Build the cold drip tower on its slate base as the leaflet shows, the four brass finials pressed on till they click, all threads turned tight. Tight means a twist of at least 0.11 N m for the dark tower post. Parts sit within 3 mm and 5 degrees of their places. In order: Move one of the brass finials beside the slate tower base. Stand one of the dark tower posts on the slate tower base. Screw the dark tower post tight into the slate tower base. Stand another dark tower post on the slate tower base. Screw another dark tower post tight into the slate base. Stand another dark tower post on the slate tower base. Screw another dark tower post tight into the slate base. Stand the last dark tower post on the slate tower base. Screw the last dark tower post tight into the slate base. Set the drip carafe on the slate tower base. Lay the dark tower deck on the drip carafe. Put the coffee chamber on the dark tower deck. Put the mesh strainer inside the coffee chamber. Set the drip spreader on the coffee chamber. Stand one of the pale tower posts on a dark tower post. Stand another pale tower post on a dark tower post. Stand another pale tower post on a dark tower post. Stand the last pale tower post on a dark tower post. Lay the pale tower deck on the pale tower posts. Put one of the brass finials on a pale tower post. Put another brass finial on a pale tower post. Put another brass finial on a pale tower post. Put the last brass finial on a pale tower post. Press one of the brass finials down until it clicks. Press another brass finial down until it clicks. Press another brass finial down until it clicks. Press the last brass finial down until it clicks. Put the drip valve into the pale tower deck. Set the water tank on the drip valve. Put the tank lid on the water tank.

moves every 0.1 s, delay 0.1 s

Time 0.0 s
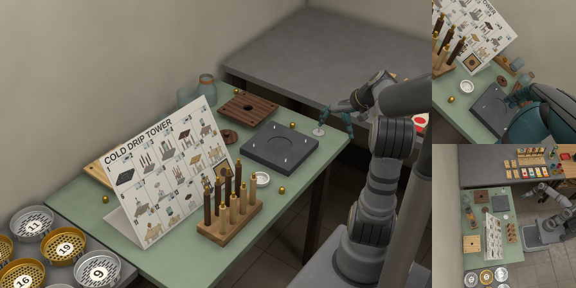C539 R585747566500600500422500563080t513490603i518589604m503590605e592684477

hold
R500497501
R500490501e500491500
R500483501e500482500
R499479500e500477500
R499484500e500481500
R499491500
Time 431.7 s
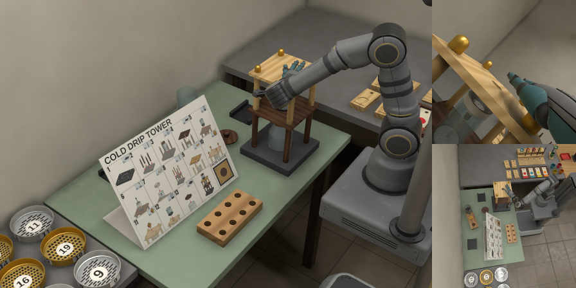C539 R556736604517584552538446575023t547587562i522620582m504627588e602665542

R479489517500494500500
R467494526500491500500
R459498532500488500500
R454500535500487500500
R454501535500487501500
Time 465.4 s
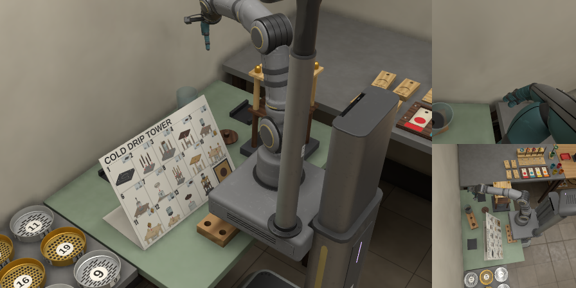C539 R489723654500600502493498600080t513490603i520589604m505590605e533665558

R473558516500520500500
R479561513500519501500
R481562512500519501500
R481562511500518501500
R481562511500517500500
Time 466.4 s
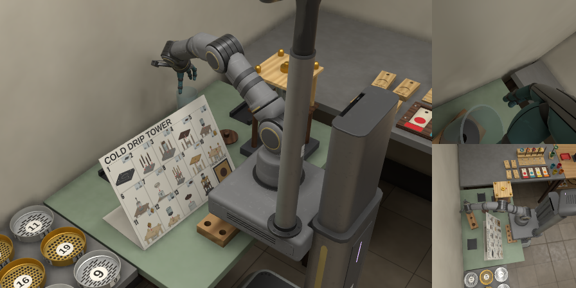C539 R471771663501600500540500592080t513490603i520589604m505590605e504692580

R500505500500501500500
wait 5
R501499500
hold
hold
R501500500
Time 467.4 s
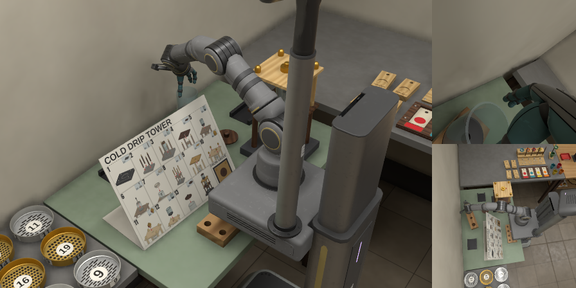C539 R471774664500600500541500591080t513490603i520589604m505590605e503694580

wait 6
R500506500
R499512501500499501500
R499517501
R500517501
R501512500
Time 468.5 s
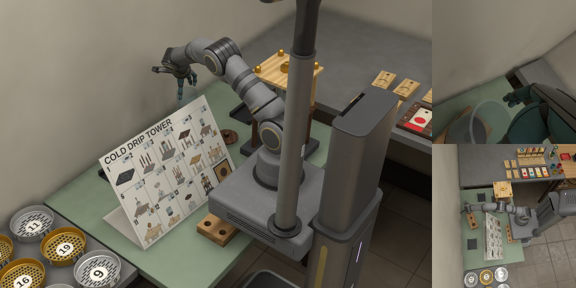C539 R471778664500600500540500591080t513490603i520589604m505590605e503695581

hold
hold
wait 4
Rt500502501i500498501m500499500
Rt500510501i500492501m500494500
Ri500488501m500488500
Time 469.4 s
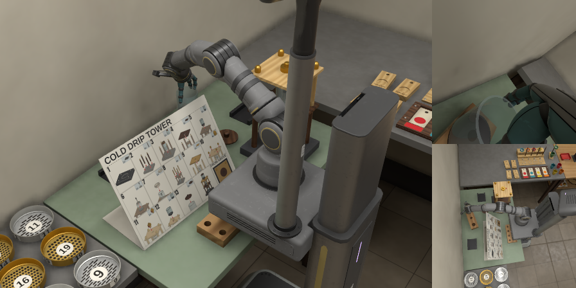C539 R471781664500600500540500591080t513490603i520588605m505589605e502697581

Rt500504501i500497501m500488500
Rt500509502i500498500m500500501
Rt500518503i499497501m500499501
Rt500525503i499491502m500495501
R500496500t501522502m500492500
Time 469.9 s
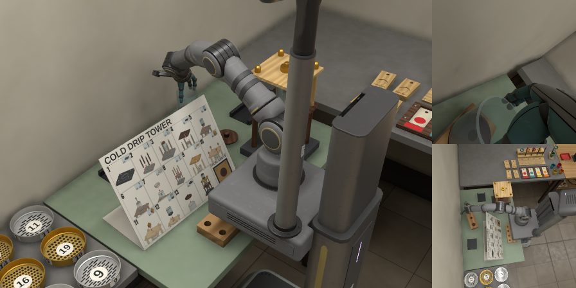C539 R471781664500600500540500591076t513497605i520585605m505584606e502697581

R500490501t501521501i499488503m500489500
R501477501500501500500
R502463499500502500500i499487503
R506449497500505500500m500490500
R510441494500508500500
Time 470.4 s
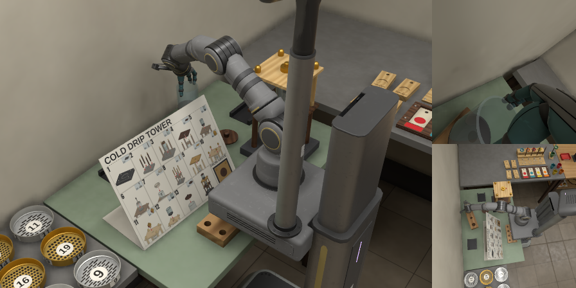C539 R471772663500600500542500591075t513497605i520586606m505583606e503694580

R514436493500511500500
R516436491500512500500
R516435492500513499500e515481490
R516435491500513499500
R516434492500513499500
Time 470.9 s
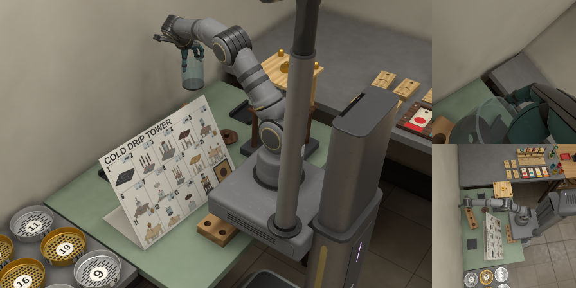C539 R477745660500600501556500583075t513497605i520585606m505583606e509683574

R516435491499513500500
R516435491499513500500
R515435491500513500500
R517435491500513499500
R519437490500514499500
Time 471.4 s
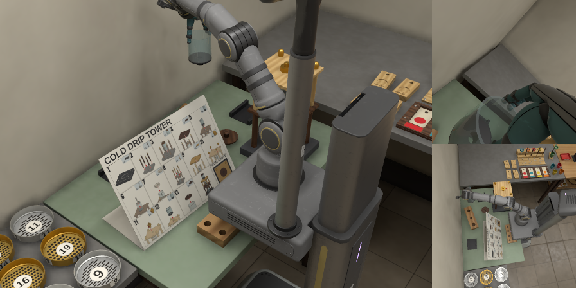C539 R484716656500600500572500570075t513497605i520585606m505583606e513679572

R525441487500515500500
R532447483500515500500
R541456478500515500500
R549466473499515499500
R555478470499515499500
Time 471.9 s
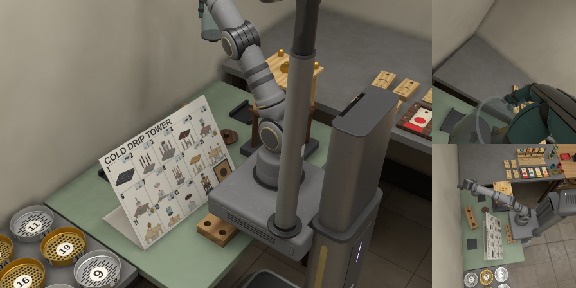C539 R498692649500600501585500552075t513497605i520585606m505583606e515678573

R558488469499515500500
R559495469500514500500t502521501i498488502m501491500
R559499468500513500500
R559500468500513499500
R558500468500513499500
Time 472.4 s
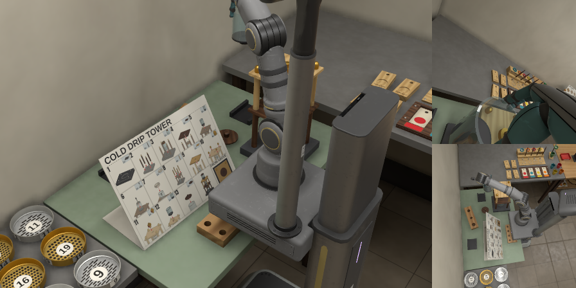C539 R523688635500600501595500532075t513496605i520585606m505582606e530666558

R558499469499513500500t502523501m500494499
R557499469499513500500
R550503473499511500500
R540509478500509499500
R525514486500506499500
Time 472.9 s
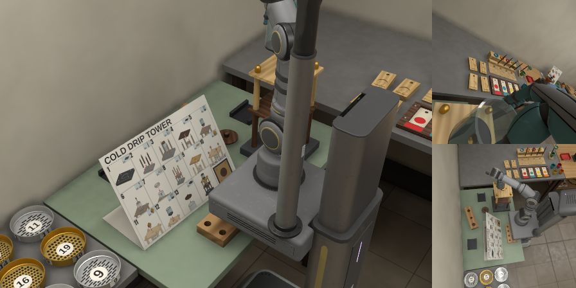C539 R548689622500600500599500514075t513496604i520585606m505582606e544662544

R513517493
R504514498
hold
hold
hold
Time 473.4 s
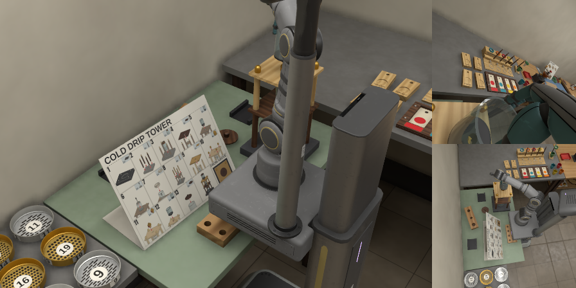C539 R553695619501600500599499510075t513496604i520585606m505582606e549663539

hold
hold
R499500501
hold
hold
R499499501
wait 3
R500500501501500500500
R501501502503500499500t500523501i499490502
R501504502503500498500
R501507502503500498500
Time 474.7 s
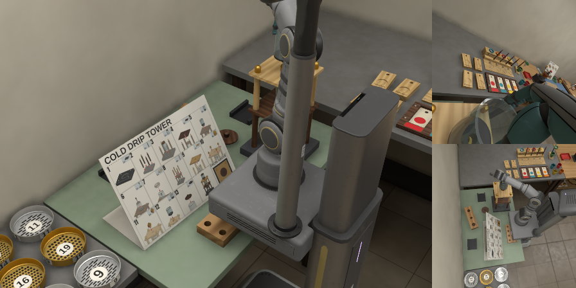C539 R553695619501600502599499510075t513496604i520585606m505582606e549663539

R500510502
R500511501
R500510501
R500509500
hold
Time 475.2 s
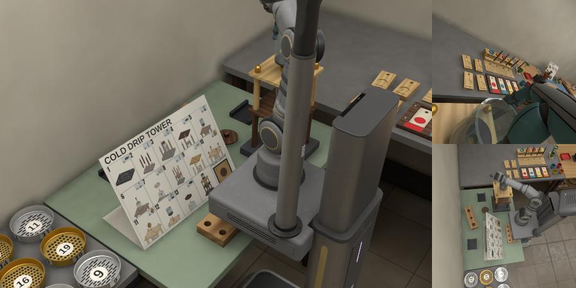C539 R554700620503600504599497510075t512496604i520585606m505582606e550663538

hold
hold
Rt503523501m501493500
hold
R500501501t502517502i499492502m501495501
Rt500506501i499498501m500498500
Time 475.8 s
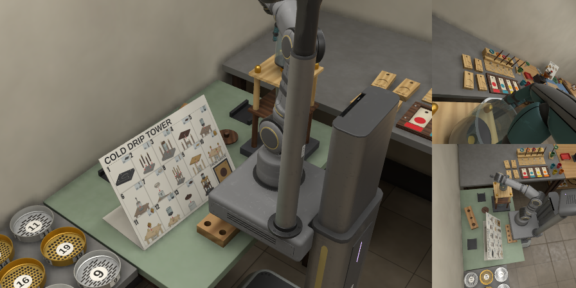C539 R554701619503600504599497510075t513495604i520584606m505582606e550663538

R501501501t499500500i500501500m500501500
Rt499499500i500502499
R501499501t500499500m500502500
R500494501t500499500m500503500
R500489501t500498500m500505500
R500485501t500498500
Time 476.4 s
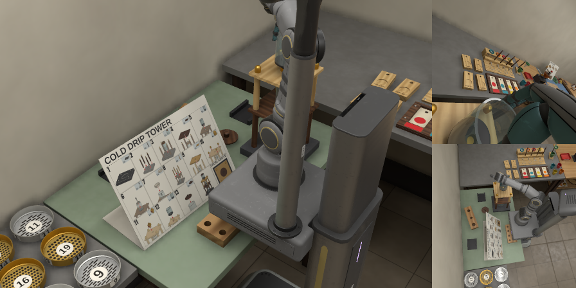C539 R554700619502600504599497510080t512492604i520584606m505585606e550663538

R500485501m500502500
R500489501t501499500i500504499m500502500
Ri500505499
hold
Ri500504499
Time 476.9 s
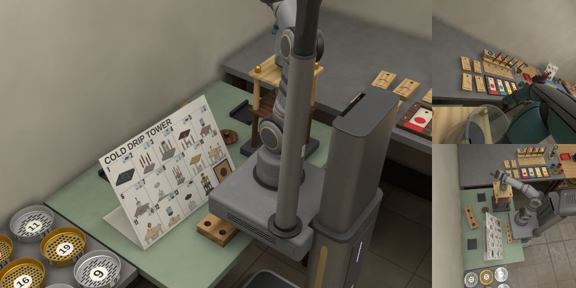C539 R554695620502600504599497510080t513489603i520586605m505589606e550663539

hold
R499499501t500502501i500498500m500498499
R498494501t500508501i500491500m500492499
R495487502t500512501i500487500m500489499
R484481506500501500500t500512501i500488500m500488500
R472478511499502501500i500487500m500487500
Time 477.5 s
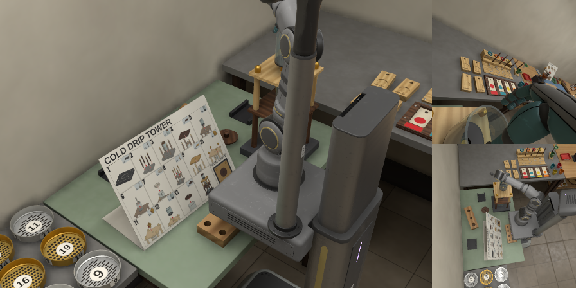C539 R554693620502600504599497510074t513495604i520579605m505583605e549663539

R460482516499503502500t500506499i500487500m500488500
R455488517499503502500t500503498i500495500m500488500
R460495515500502502500t500507499i500495500m500495500
R468499511t500510500m500495500
R472502511500502502500t500503500m500499500
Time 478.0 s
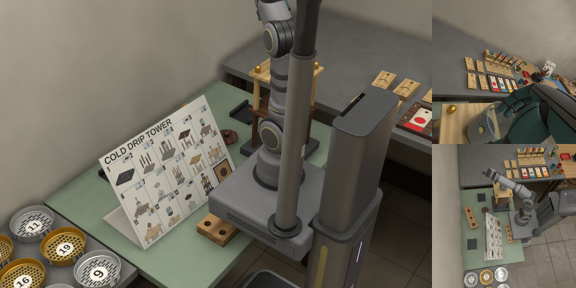C539 R538686625500600503600499506046t513507605i520566605m505565605e539663550

R468506512500502502500t500508499i500494499m500494499
R460517515499503503500t500503500i500499500m500499500
R456529516499504503500t500504500i500499500m500498500
R461543515499504503500t501511498i500496499m500495499
R470552512500504503500t500501500i500501500m500501500
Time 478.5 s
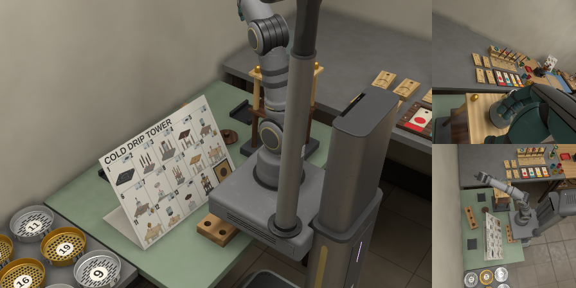C539 R523691630497600503600503503034t513515604i520561605m505562605e530666558

R482559507500504503500
R489562504500504503500m500503501
R494564502500503503500
R495564502500503503500
R495564502500503503500
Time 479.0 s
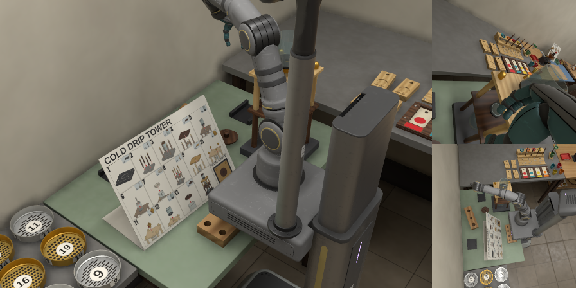C539 R514717634493600502600507497033t513517604i520562605m505562605e526668561

R495564502500503503500
R495564503500503503500
R495564502500503503500
R495564502500503503500
R495564502500503503500
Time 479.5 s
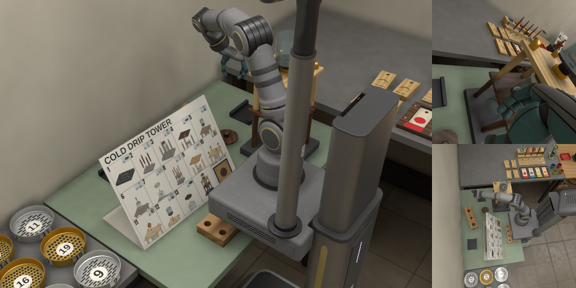C539 R511746635489599502599511492033t513516604i520562605m505562605e521671566

R495564502499503503500
R495564503500503503500
R494564502500503503500e485525524
R495563502500503503500e486527525
R496560502500503502500e487528523
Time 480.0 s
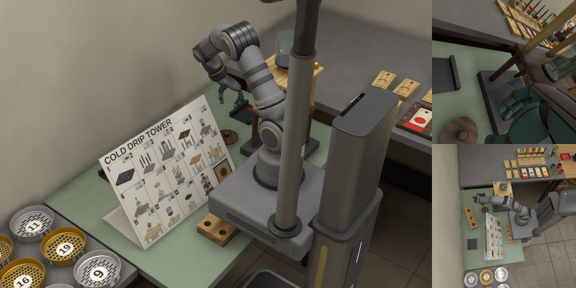C539 R509774636485599502598515487033t513516604i520562605m505562605e514680575

R497553501
R498541501500501501500
R499527500
R500514501
hold
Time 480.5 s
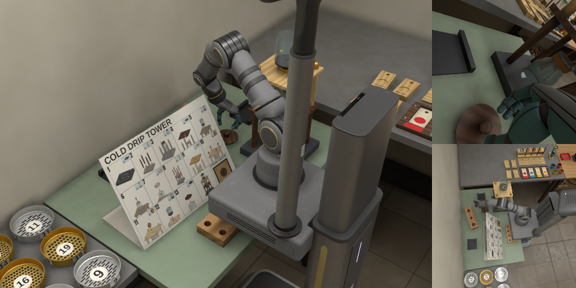C539 R507796636483599502597517484033t513516604i520562605m505562605e509691583

hold
hold
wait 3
R501499499
hold
hold
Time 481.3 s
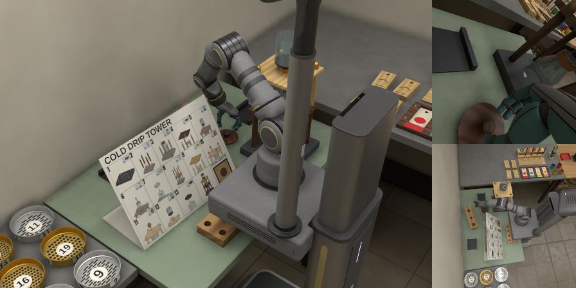C539 R507797636483599502597517484033t513516604i520562605m505562605e508692584

hold
R500503501
R499507501
R499514501
R499518501501500500500
R500518501
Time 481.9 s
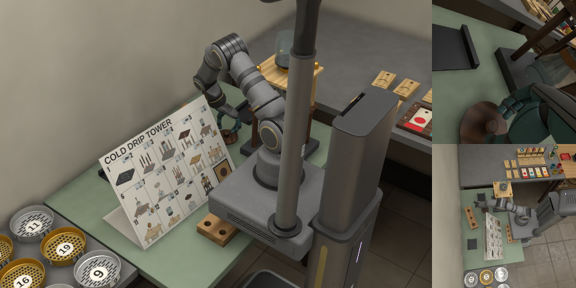C539 R507800636483599502597517484033t513516604i520562605m505562605e508694584

R500513501
R500507500
hold
hold
hold
Rt500503500i500498500m500497500
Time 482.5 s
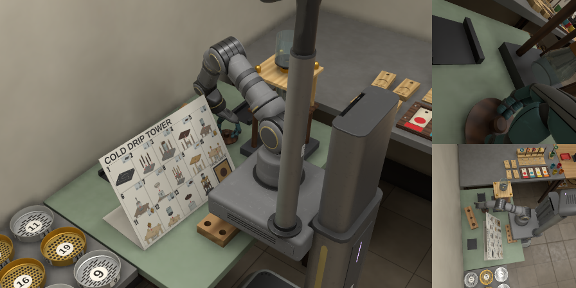C539 R507805636483599503597517485033t513516604i520562605m505562605e506697586

Rt500505500i500493500m500492500
Rt500505500i500490500m500495500
Rt500504500i500496500m500495500
Rt500504500i500496500m500495500
Rt500504500
Rt500504500
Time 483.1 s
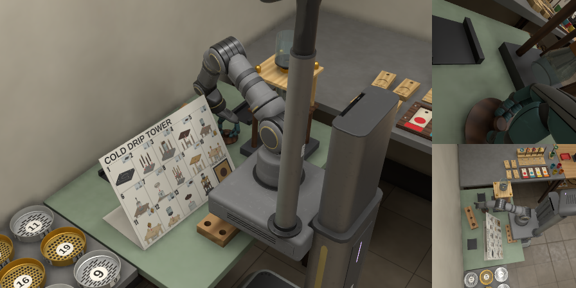C539 R507805636483599503597517485020t513522604i520555605m505555605e507697586

Rt500506498i500498499m500497498
Rt502520493i499491497m500490495
Rt503530486i498486494m499485492
R500499500
R500494500t503528487i498485495m499485493
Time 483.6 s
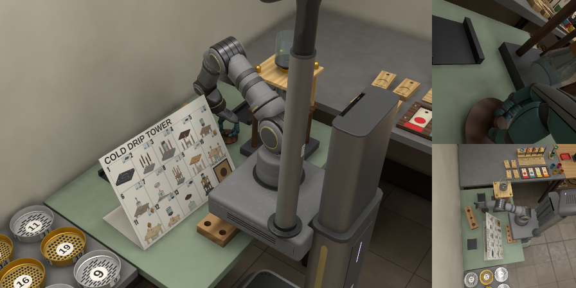C539 R507805636483599503597517485013t513526604i520552604m505552604e506697586

R500486500t503525490i498487496m500486494
R501472500500499500500t502518493i498490496m500488495
R502459500500498500500t501516495i497491497m500490496
R503447499500496500500t501512496i498493498m500493497
R504440499500495500500t500509497i499494498m501494498
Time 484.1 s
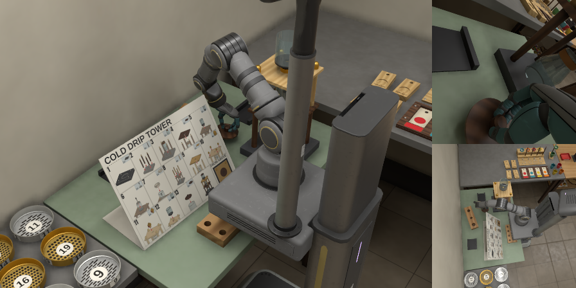C539 R507797636483599503597517486012t513527604i520552605m504552605e508692583

R505436499499494500500t500509497e522465477
R505436499499494500500t500510497e524468477
R506436498499494500500t501513496i498493498m500493497
R505436498500494500500t501517494i498492497m499491496
R505436498500494500500t502519494i498491497m499490496
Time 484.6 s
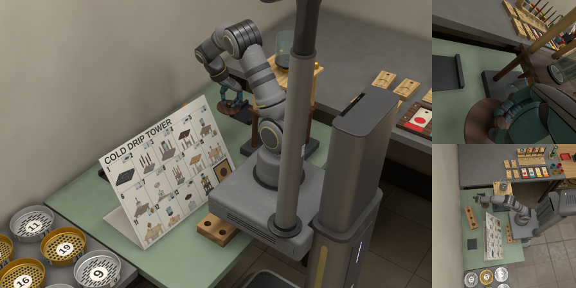C539 R509769635483598501598517494014t513526604i520552605m506552605e517677573

R505436499500494500500t502519493m499490495
R505436499499494500500i498490496
R505436499499494500500
R505437499499493500500t501517494i499491497m500491496
R505437499500493500500
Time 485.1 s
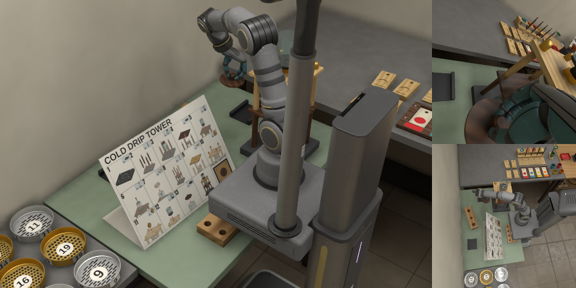C539 R512741635482598500598518503013t513526604i519552605m504551605e526669563

R505437499500494500500
R505436499500494500500t501515495m501492497
R505436499500494499500
R506437498500494500500t501514495i498492497
R511439496500493500500t500513496m500492497
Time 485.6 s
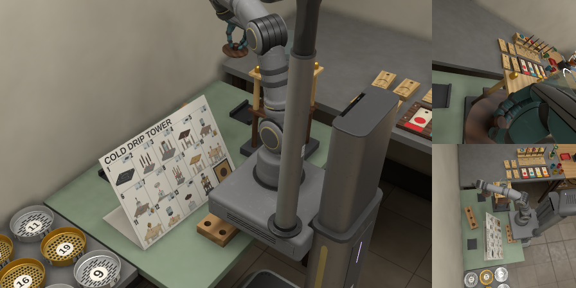C539 R514712634482598498598518513013t513526604i521552605m505552605e530666558

R518441494499493500500t500512496i498493498m499493497
R529448490499492500500
R538457487500492500500
R541471485500493500500
R540483486500495499500t501514496i499492497m500492496
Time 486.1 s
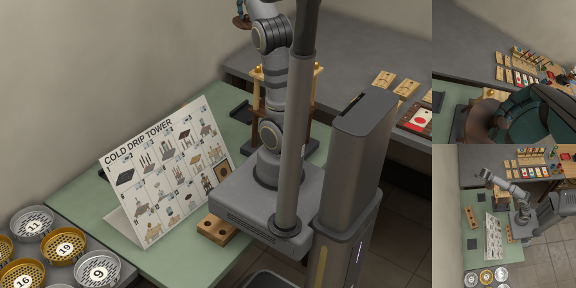C539 R523688630482598496595518524013t513526604i520552605m505552605e534664555

R532493489500496499500
R527498491500497499500i499491497
R529501490500497500500t501516495
R536504487500496500500
R541508485500496500500
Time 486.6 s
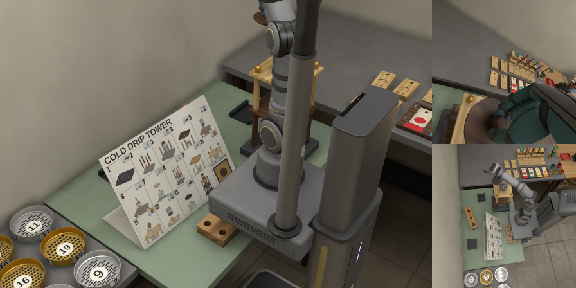C539 R538684625483598495594517530013t513526604i520551605m505551605e542663547

R540512485500496500500
R528515490499497500500t501514495i498492497
R515515495
R505511499
hold
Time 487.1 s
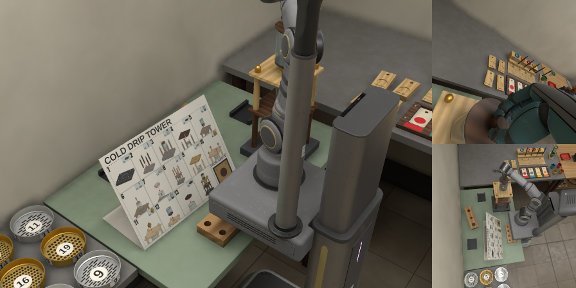C539 R553689619483598494592518535013t513526604i520552605m505551605e550663537

Rt501516494
Rt501518494i498491497m500492496
Rm500491496
Ri498490497
hold
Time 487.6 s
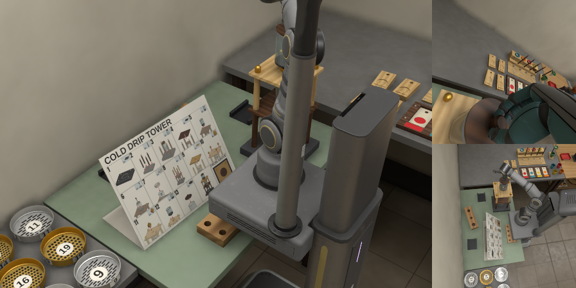C539 R554690619483598494592518535013t513526604i520552605m505551605e550663537

Rt501516494m500492496
R499500501t501515495i499491497m500492497
Rt501514496i499492497m500493497
Rt501513496
Rt501512496i498493497
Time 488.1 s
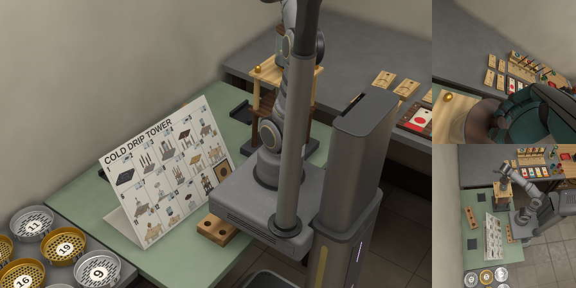C539 R553690619483598494592518535013t513526604i520552605m505552605e550663537

Rm501494498
hold
R499500501501500499500t501516495i499491497m500492497
R499500501501500498500t502518494i499490497m499491496
R499502501502500496500
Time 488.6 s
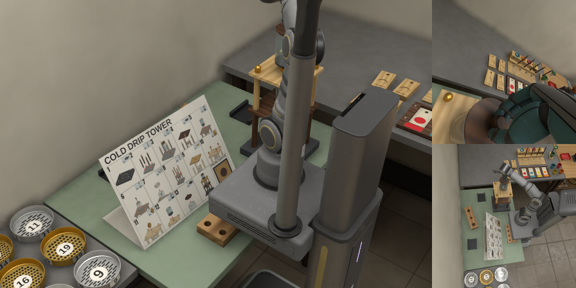C539 R553690619484598494592518535013t513526604i520552605m506552605e550663537

R499503500503500493500
R499505500504500493500t501516495
R499506500503500495500t501515495i498491497m500492496
R499508501t501513496i498492497m500493497
R500509501500500499500t501512496i498493497
